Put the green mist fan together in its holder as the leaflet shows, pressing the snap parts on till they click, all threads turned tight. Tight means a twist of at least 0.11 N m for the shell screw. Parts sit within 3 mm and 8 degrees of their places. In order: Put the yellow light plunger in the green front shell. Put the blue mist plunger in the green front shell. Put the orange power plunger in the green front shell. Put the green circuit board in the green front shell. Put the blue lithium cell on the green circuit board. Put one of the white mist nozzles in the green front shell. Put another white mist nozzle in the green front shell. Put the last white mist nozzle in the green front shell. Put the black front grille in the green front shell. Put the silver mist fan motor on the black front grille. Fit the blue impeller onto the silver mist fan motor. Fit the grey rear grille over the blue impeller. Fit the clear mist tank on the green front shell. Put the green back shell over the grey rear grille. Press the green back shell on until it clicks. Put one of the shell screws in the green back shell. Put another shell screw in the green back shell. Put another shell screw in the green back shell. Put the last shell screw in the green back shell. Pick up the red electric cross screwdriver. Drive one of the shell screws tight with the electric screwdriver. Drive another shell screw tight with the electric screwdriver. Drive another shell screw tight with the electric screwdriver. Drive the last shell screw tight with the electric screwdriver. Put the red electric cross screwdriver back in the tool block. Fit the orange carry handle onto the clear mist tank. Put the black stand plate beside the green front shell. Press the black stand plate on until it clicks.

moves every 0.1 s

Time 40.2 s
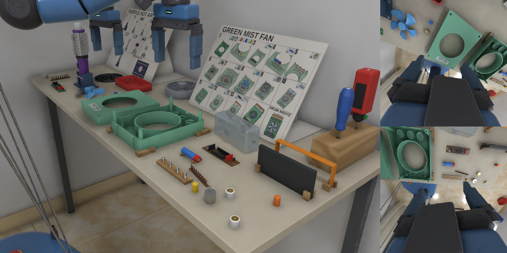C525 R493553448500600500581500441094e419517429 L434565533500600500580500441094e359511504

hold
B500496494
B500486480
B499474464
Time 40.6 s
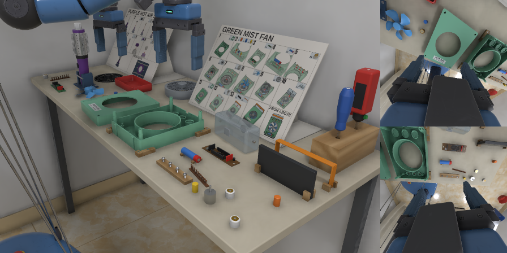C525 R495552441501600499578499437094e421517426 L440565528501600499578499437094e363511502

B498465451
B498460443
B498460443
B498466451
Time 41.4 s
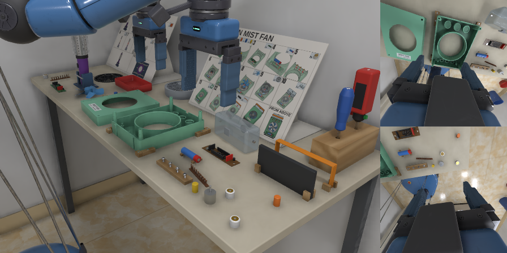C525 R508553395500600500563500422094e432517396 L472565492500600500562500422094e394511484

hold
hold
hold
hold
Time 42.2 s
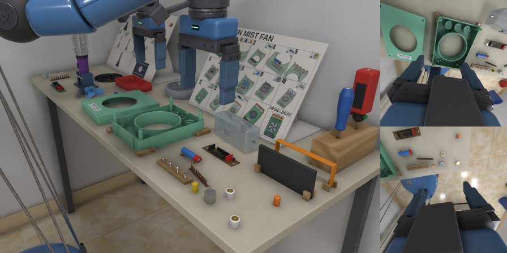C525 R508553396500600500563500422094e432517396 L472565493500600500562500422094e393511484

R497523508500493500460 L487507521500501500460
R496534510500491500460 L480511530500504500460
R495540512500489500460 L475513537500508500500
R494543513500487500460 L474514540500511500500
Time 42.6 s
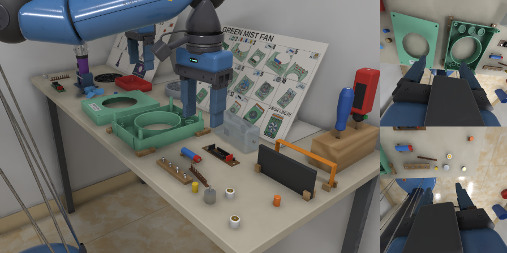C525 R507569401499600500574500433053e428517396 L463570508500600499555499417077e387513487

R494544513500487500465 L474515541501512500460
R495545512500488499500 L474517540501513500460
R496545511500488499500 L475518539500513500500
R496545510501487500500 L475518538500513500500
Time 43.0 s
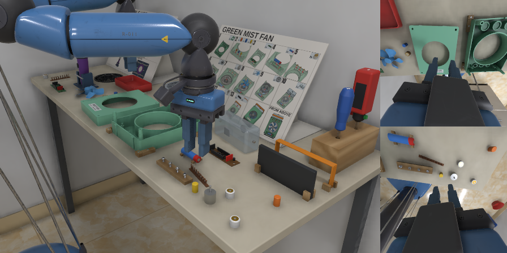C525 R504590406500600499586500449023e426517396 L451578526500600499538499407030e380515490

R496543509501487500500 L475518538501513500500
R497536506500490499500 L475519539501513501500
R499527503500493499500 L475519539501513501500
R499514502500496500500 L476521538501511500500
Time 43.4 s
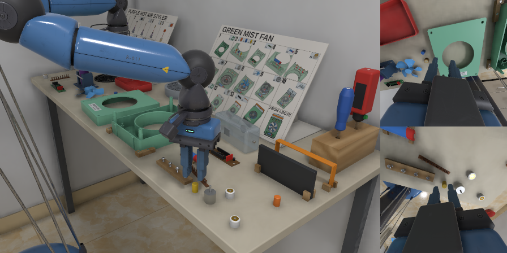C525 R503604408500600500592500461023e429517397 L440586543500600499519499402030e378515494

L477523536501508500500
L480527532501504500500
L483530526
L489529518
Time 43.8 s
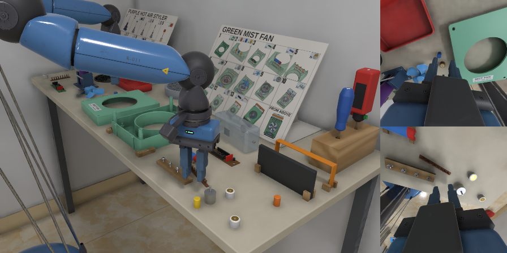C525 R503604408500600500592500462023e430517397 L432599556500600500513500401030e380513500

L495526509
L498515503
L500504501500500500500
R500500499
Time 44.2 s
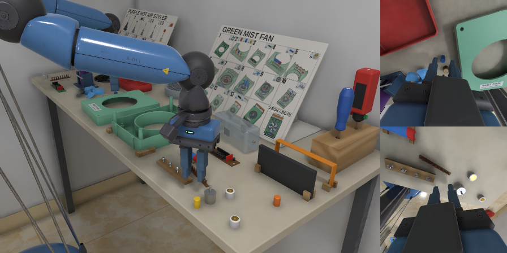C525 R503604408500600500592500462023e430517397 L431605557500600500513500401030e382511504

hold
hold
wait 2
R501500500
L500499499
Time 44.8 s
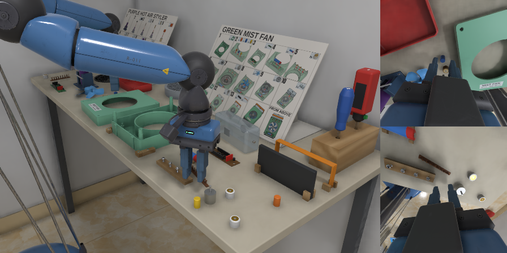C525 R503604408500600500592500462023e430517397 L431605557500600500513500401030e383511504

hold
hold
L500500500
R500496499500502500507 L499500501
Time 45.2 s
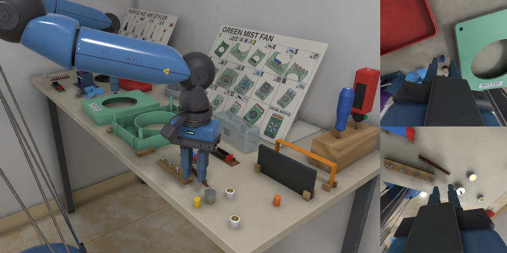C525 R504604408500600500592500461023e430517397 L431605557500600500513500401030e382511504

R500489497500506500500 L498500504
R500485495500510500500 L498500504
R499485493500511500500
R499488491500510500500
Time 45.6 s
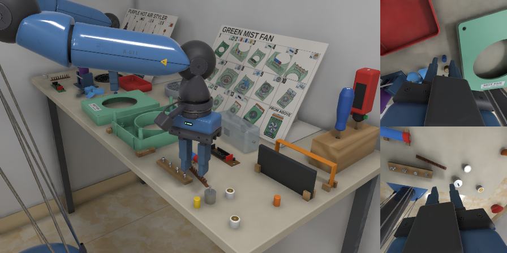C525 R503598406500600500586500449030e428517396 L430605558500600500513500401030e383511505

R499491490500509500500
R500494488500509500500
R500498486500509500500
R500502486500509500500
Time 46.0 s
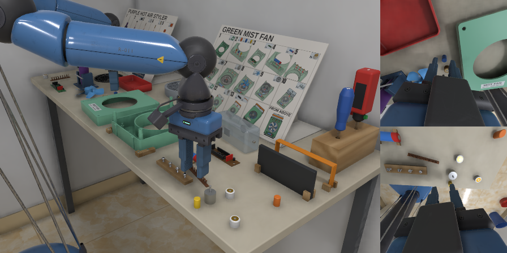C525 R503596400500600500578500437030e426517396 L431605558500600500513500401030e383511505

R501505486500509500500
R502508488500510500500
R503511490500510500500
R502513493500509500500
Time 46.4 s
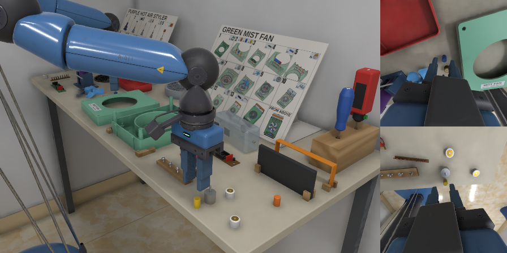C525 R504601395500600501568501426030e428517396 L430605558500600500513500401030e383511505

R502514495500509500500
R501511498499507500500
R500505499
R500501500500501499500
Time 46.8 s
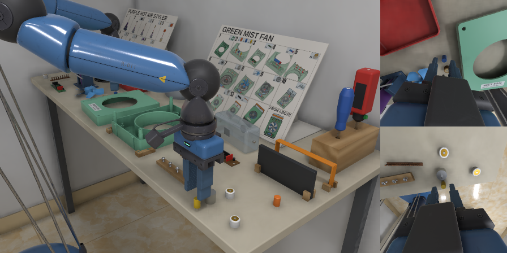C525 R505605394500600500561500421030e430517396 L431605558500600500513500401030e382511505

hold
R500499500500500500500
R500504500
R500513500
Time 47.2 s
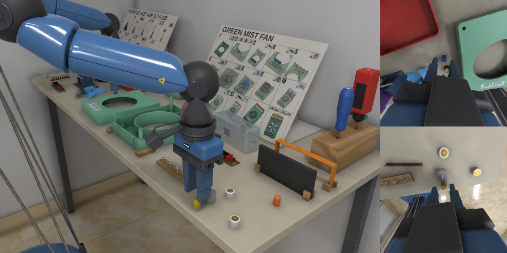C525 R505606394500600500561500421030e430517396 L430605558500600500513500401030e382511505

R500514500
R500509500
hold
hold
R499500500500500500477
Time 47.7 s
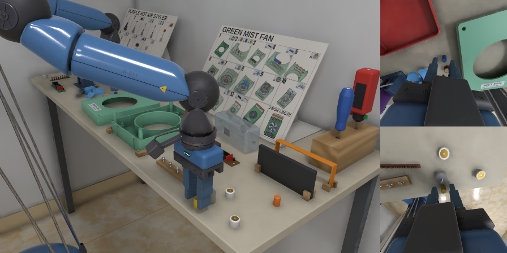C525 R505610394500600500561500421030e432517396 L431605558500600500513500401030e383511505

hold
hold
hold
hold
hold
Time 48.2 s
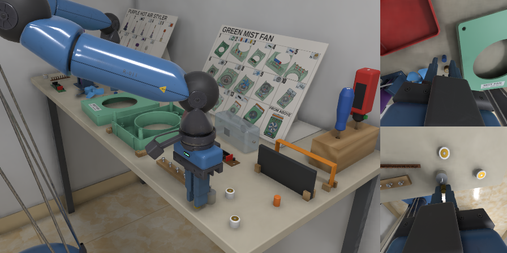C525 R505610394500600500561500421013e432517396 L431605558500600500513500401030e383511505

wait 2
R500499500
R500495500
R500490501500499500500
R499484503500495500500
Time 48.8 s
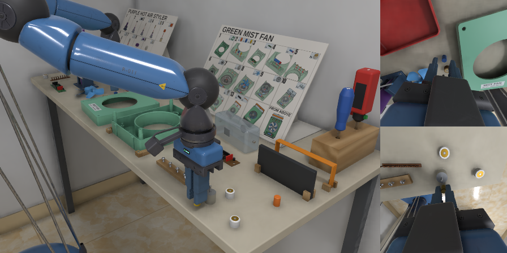C525 R505607395500600500562500421012e431517396 L431605558500600500513500401030e383511505

R497479505500490501500
R496477510500488500500
R493478516500487500500
R490481522500485500500
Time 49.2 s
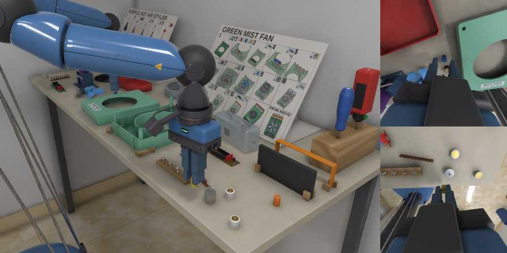C525 R503598399500600500574500433012e426517396 L431605558500600500513500401030e383511505

R488484527500484501500
R486487530501483501500
R485489532501483500500
R485492533501483500500
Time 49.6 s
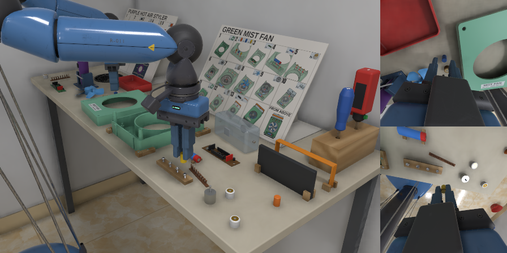C525 R497592412500600500589500454012e420517395 L431605558500600500513500401030e383511505

R484493533501482500500
R483494533501482500500
R483494532500483500500
R482494531500483501500
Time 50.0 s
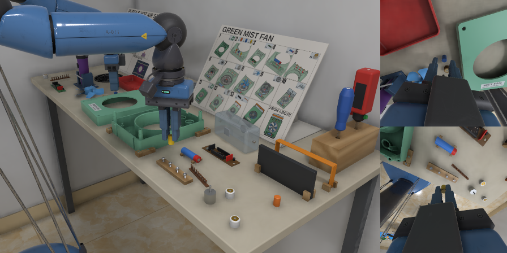C525 R489589427500600499598499480012e419517392 L431605558500600500513500401030e383511505

R480493531501483501500
R477493529501483501500
R476493528501482500500
R477494529501482500500
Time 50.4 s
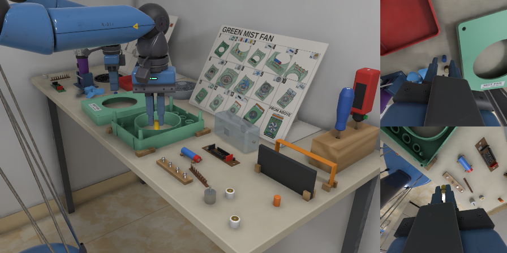C525 R480586440500600500600500507012e419516389 L431605558500600500513500401030e383511505

R478496530500483501500
R480499531500483501500
R481503531501483500500 L500500501
R483507528501484500500
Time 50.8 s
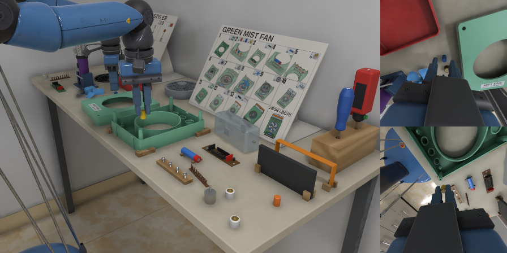C525 R470585453500600499594500533012e423517389 L430605558500600500513500401030e383511505

R486511524501486501500
R488516518500487501500
R491520514500487500500
R494523509501488500500
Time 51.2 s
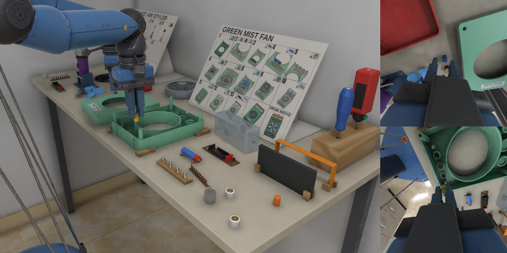C525 R465592462500600499585501552012e427517394 L430605558500600500513500401030e383511505

R497523506501489500500
R499518502500493500500
R500512500
R500506500
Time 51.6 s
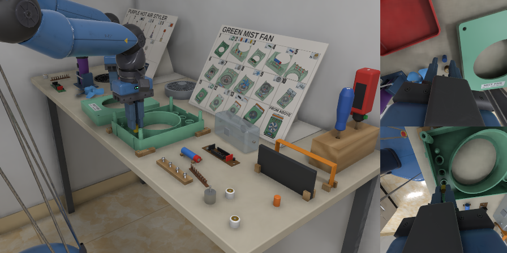C525 R464600463500600500579501561012e428517396 L430605558500600500513500401030e383511505

R500501500
hold
hold
R501502499
R501505499501500500500
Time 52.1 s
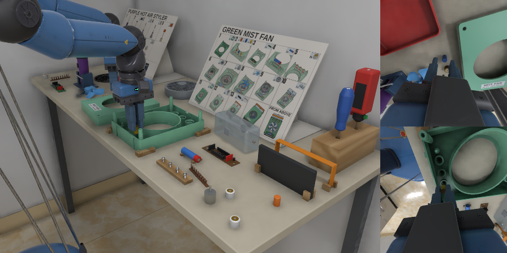C525 R464601463500600500579500561012e428517396 L430605558500600500513500401030e383511505

R501510500
R500515500
R500515500
R500513500
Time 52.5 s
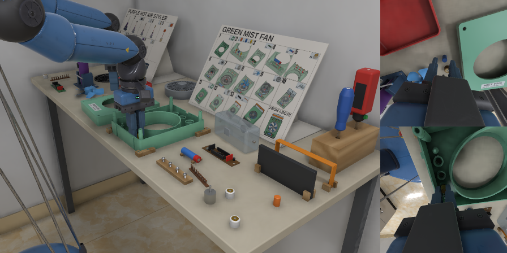C525 R464607463500600500579500561012e429517398 L430605558500600500513500401030e383511505

R500508500
hold
hold
hold
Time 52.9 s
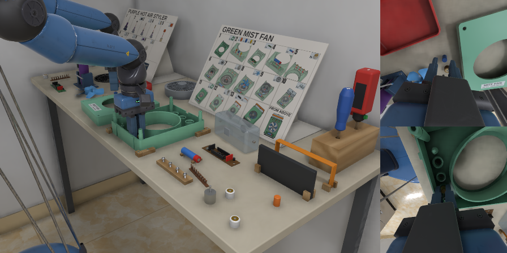C525 R464609463500600501579500561012e429517399 L430605558500600500513500401030e383511505

L501508498
L501515497
L501511499501500500500
L500505500
